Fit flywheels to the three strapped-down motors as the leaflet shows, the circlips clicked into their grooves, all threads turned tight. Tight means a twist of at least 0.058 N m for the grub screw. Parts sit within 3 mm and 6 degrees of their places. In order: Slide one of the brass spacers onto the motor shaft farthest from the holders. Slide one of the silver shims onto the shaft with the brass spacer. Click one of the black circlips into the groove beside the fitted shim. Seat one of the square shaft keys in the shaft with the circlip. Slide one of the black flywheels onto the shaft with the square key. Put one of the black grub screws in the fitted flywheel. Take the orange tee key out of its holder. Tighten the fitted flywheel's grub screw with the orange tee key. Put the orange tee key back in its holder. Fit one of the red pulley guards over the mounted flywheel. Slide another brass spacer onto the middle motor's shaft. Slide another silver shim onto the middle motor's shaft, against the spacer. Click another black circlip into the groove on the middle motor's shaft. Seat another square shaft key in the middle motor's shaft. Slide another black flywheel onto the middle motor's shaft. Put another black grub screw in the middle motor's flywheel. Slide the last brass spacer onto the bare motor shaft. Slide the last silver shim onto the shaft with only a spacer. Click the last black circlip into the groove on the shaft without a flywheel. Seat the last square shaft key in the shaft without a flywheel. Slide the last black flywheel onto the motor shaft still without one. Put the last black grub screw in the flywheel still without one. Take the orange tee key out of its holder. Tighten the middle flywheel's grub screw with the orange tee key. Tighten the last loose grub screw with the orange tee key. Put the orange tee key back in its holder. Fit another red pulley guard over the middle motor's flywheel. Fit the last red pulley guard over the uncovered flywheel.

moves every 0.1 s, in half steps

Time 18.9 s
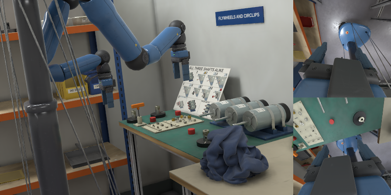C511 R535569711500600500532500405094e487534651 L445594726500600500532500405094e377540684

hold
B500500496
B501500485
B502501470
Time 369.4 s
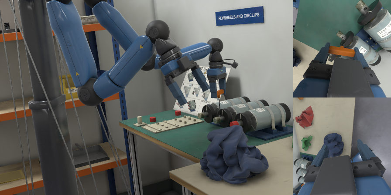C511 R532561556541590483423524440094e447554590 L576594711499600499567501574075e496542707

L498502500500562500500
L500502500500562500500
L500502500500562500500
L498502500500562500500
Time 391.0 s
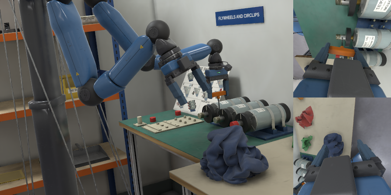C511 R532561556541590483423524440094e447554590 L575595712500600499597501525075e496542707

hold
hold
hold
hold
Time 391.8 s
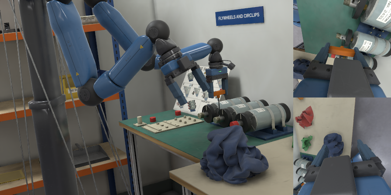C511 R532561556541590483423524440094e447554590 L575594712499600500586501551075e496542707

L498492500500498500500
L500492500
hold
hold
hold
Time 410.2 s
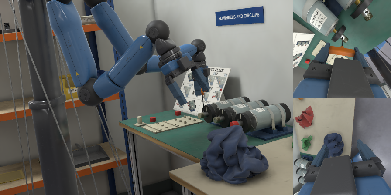C511 R532561556541590483423524440094e447554590 L561595742501600500436500423075e485547716

L500500500502616500500
L500500500502616500500
L500500500500616498500
L500500500500614498500
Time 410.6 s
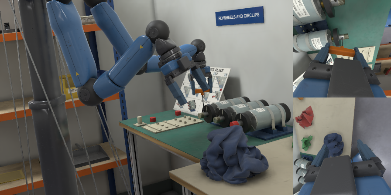C511 R532561556541590483423524440094e447554590 L561595742501600499400501502075e485547716

L500500500502614498500
L500500500502616500500
L500500500500606500500
L500498500500558500500
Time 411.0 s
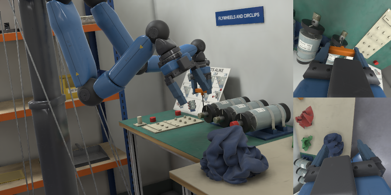C511 R532561556541590483423524440094e447554590 L561595742500600499432501573075e486547716

L500494500500508498500
L500490500500488498500
L500488500500478500500
L500488500500442500500
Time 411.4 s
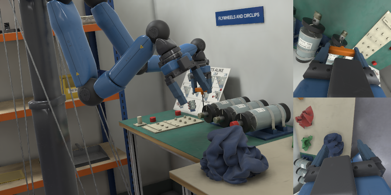C511 R532561556541590483423524440094e447554590 L561593742501600499422501562075e486547716

L500494500500406500500
L498500498498392500500
L500502500498388500500
L500502502500388502500
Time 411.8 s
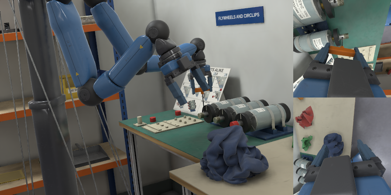C511 R532561556541590483423524440094e447554590 L561593742501600499401501484075e485547716

L500500502500388502500
L500498500500388500500
L500498498500388500500
L500498498498388500500
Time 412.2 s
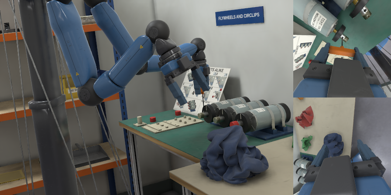C511 R532561556541590483423524440094e447554590 L561593742501600501448501414075e486547716

L498500500498388500500
L498500502498386500500
L500500502500388500500
L500500500500388502500
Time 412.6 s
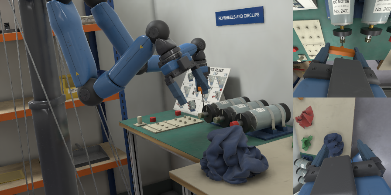C511 R532561556541590483423524440094e447554590 L561593742500600501532500405075e486547716

L500498498498388500500
L498498500498388500500
L498500500500386500500
L500500500500386500500
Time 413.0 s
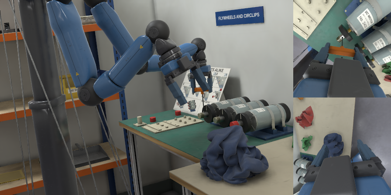C511 R532561556541590483423524440094e447554590 L561593742500600500593500464075e486547716

L500498500498388500500
L498498500498388500500
L498500500500386500500
L500500500500388500500
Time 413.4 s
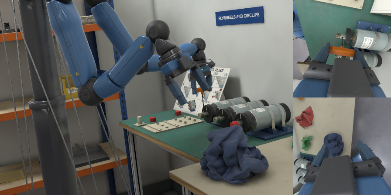C511 R532561556541590483423524440094e447554590 L561593742500600499587500548075e486547717

L500498500500388500500
L500498500500388500500
L498500498498396500500
L498506498498436500500
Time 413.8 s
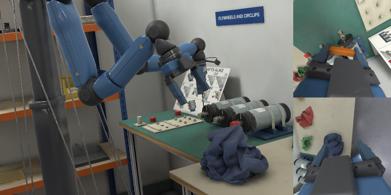C511 R532561556541590483423524440094e447554590 L561593742500600499527501596075e486547717

L500508500500478500500
L500506500
L500502500500500500500
hold
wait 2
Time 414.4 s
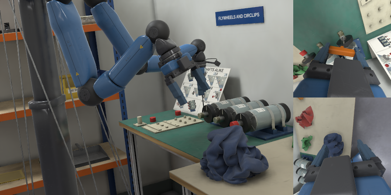C511 R532561556541590483423524440094e447554590 L561595742500600499523501597075e486547716

hold
L500498500
hold
L502498500
hold
L500498500
L500498500500508498500
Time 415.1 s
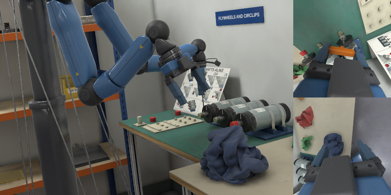C511 R532561556541590483423524440094e447554590 L561595742500600499523501597075e486547717

L500500500500548498500
L500502500500592500500
L500502500500612500500
L500502500500616498500
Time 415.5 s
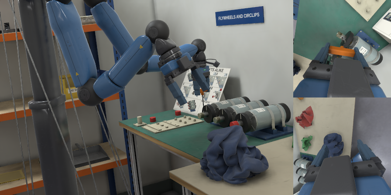C511 R532561556541590483423524440094e447554590 L561595742500600499574501568075e486546717

L500502500500614498500
L502502500500614500500
L502502500502616500500
L500502500502616498500
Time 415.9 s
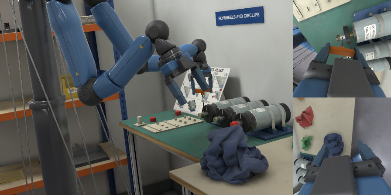C511 R532561556541590483423524440094e447554590 L561595742499600500599501485075e486546716

L500502500500616498500
L502502502500614500500
L502502500500614500500
L500502500500616498500
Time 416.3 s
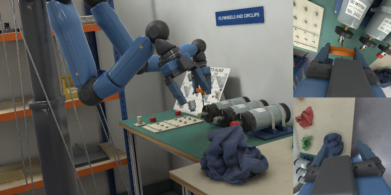C511 R532561556541590483423524440094e447554590 L561595742500600500550500414075e486546716

L500502500502616498500
L500502500502614498500
L502502500502614498500
L502502500500614500500
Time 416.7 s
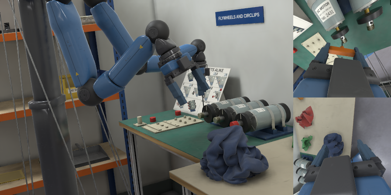C511 R532561556541590484423524440094e447554590 L561595742501600500465501406075e485547716

L502502500500616500500
L500502500500616498500
L500500500500616498500
L500500500502616498500
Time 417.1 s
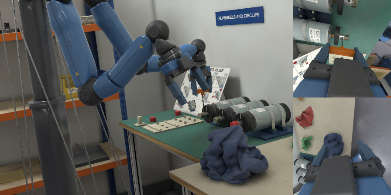C511 R532561556541590483423524440094e447554590 L561595742501600499405500469075e486547716

L500500500502614498500
L500500500500614498500
L502500500500616498500
L502500500500606498500
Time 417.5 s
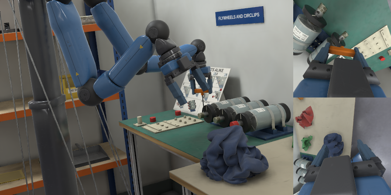C511 R532561556541590483423524440094e447554590 L561595742501600499416501555075e486547716

L500498500500558498500
L500494500500508498500
L502490500500488500500
L502488500500478500500
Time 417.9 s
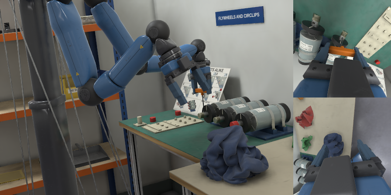C511 R532561556541590483423524440094e447554590 L561595742500600499430501571075e486547716

L500488500500444498500
L500494500500406498500
L498500500498390502500
L500500500500388502500
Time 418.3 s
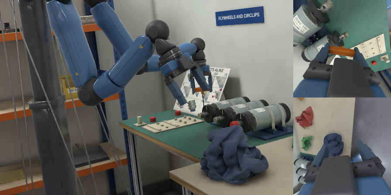C511 R532561556541590483423524440094e447554590 L561593742501600499401501517075e486547717

L500502500500388502500
L500502500498388500500
L500498500500388500500
L498498500500388500500
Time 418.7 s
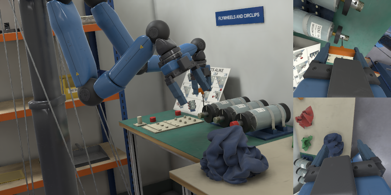C511 R532561556541590483423524440094e447554590 L561593742501600500424501435075e486547716

L498498500498388500500
L498500500498386500500
L500500500500388502500
L500500500500388502500
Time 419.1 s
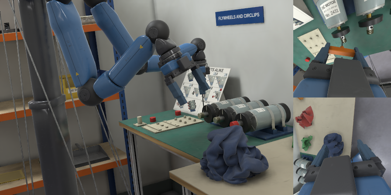C511 R532561556541590483423524440094e447554590 L561593742500600501500501400075e486547716

L500498500498388500500
L500498500498388500500
L498498500500386500500
L498500500500388500500
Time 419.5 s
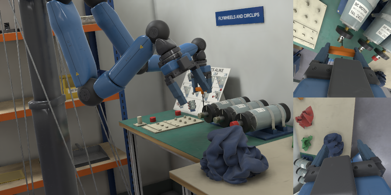C511 R532561556541590483423524440094e447554590 L561593742500600500577500436075e486546716

L500500500500388500500
L500498500500388500500
L500498500500388500500
L498500500498386500500
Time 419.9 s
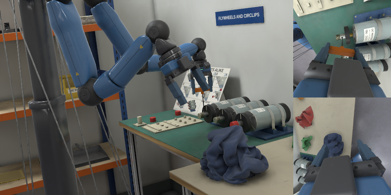C511 R532561556541590483423524440094e447554590 L561593742500600500598500517075e486546717

L498500500498386500500
L500500500500388500500
L500498500500388500500
L500500498500396500500
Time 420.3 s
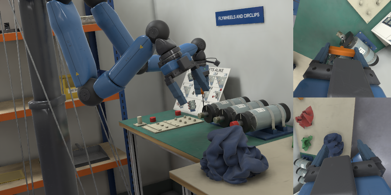C511 R532561556541590483423524440094e447554590 L561593742500600499550501587075e486546717

L500504498500436500500
L500508500500478500500
L498506500
hold
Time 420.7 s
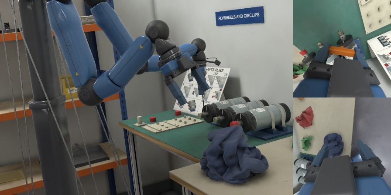C511 R532561556541590484423524440094e447554590 L561594742500600499523501597075e486547717

hold
hold
hold
hold
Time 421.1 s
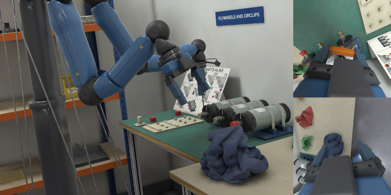C511 R532561556541590483423524440094e447554590 L561595742500600499523501597075e486547716

L500500500500544500500
L500502500500586500500
L500502500500600500500
L500502500500602500500
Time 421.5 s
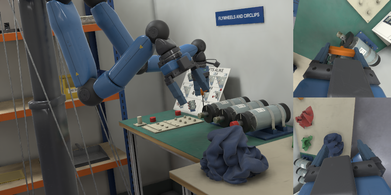C511 R532561556541590483423524440094e447554590 L561595742500600499569501573075e486546717

L500502500500600500500
L500502500500600498500
L500502500500602498500
L500500500500602500500
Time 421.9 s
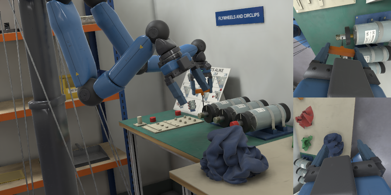C511 R532561556541590483423524440094e447554590 L561595742500600500600500503075e486547716

L502500500500602500500
L502500500500600500500
L500500500500600500500
L500500500500602498500
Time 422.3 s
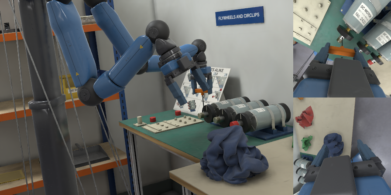C511 R532561556541590483423524440094e447554590 L561595742499600500573500432075e486546716

L500500500500602498500
L500500500502602498500
L500500500502602498500
L502500500500598500500
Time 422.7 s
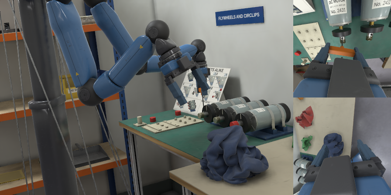C511 R532561556541590483423524440094e447554590 L561595742501600500503500400075e485547716

L502500500500582500500
L500500500500566500500
L500500500500558498500
L500500500500556498500
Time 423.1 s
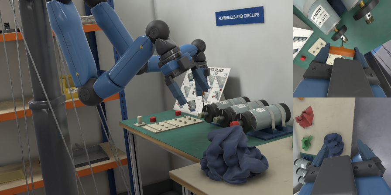C511 R532561556541590483423524440094e447554590 L561595742501600500450500414075e486547716

L500500500500556498500
L502500500500556498500
L502500500502558500500
L502500500502558500500
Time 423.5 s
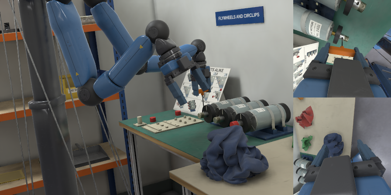C511 R532561556541590483423524440094e447554590 L561595742500600500417500444075e486547716

L500500500500556498500
L500500500500556498500
L500500500500556498500
L500500500500558498500
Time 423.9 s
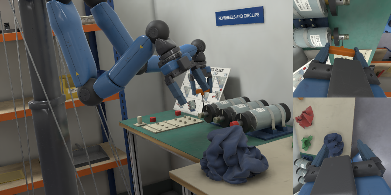C511 R532561556541590483423524440094e447554590 L561595742501600500401501484075e486547716

L502500500500558498500
L502500500500556500500
L502500500500556498500
L500500500500558498500
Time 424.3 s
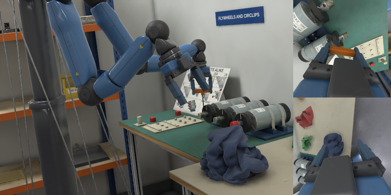C511 R532561556541590483423524440094e447554590 L561595742500600499404501528075e486547716

L500500500500558498500
L500500500500554498500
L500500500500540498500
L502500500500526498500
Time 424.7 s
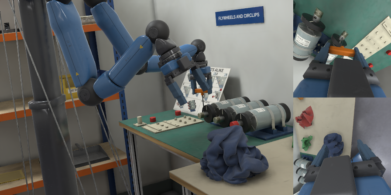C511 R532561556541590483423524440094e447554590 L561595742501600499422501562075e486547716

L502500500500522498500
L502500500500520498500
L500500500500520498500
L500500500500518498500
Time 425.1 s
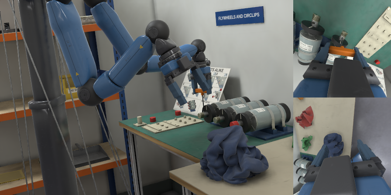C511 R532561556541590483423524440094e447554590 L561595742500600499432501573075e486547717

L500500500500512498500
hold
hold
hold
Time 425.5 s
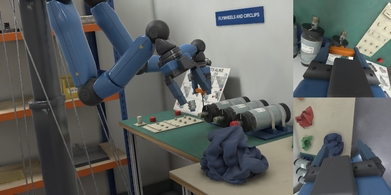C511 R532561556541590483423524440094e447554590 L561595742501600499436501577075e486547716

L502498500500484500500
L502496500500468500500
L502494500500476498500
L500492500
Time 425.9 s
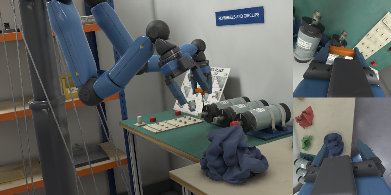C511 R532561556541590483423524440094e447554590 L561594742500600499425501566075e486547716

L500490500500500498500
L500490500
hold
hold
hold
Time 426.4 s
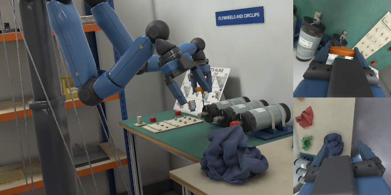C511 R532561556541590483423524440094e447554590 L561593742501600499425501566075e486547716

hold
L500500500500454500500
L500500500500408500500
L500500500498396500500
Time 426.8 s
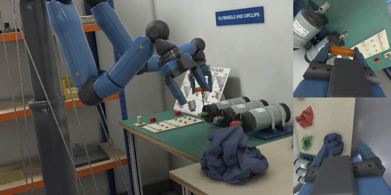C511 R532561556541590483423524440094e447554590 L561593742501600500404501527075e486547716

L500500500498396500500
L500500500500394502500
L500500500500394502500
L500498500498394500500
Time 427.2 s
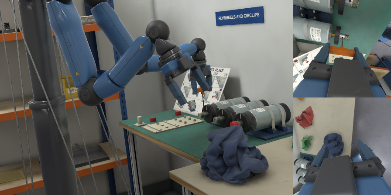C511 R532561556541590483423524440094e447554590 L561593742501600500415501448075e486547716

L500498500498392500500
L500500500500394500500
L500500500500402500500
L498504500500440500500
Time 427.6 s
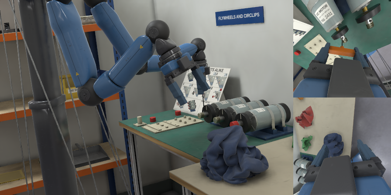C511 R532561556541590483423524440094e447554590 L561593742501600500473501404075e486547716

L498508500500480500500
L500506500
L500504500
hold
